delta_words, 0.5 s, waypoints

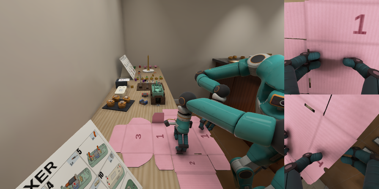R 332 481 578, -38 89 -26, 73 46 50, 40, tips 0 -29 129, 12 28 131, -12 28 130. L 158 475 472, -10 99 -3, 2 4 100, 49, tips 0 34 130, 12 -33 132, -12 -33 132. Base. Camera 479, -1 40 92, 100 3 0

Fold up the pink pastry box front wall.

R left 31 up 48 near 1 tipaway 0t500499500i500499499m500500500 L left 1 down 11 tipaway 0 open 12t500509504i500500500m500495503 B500500500
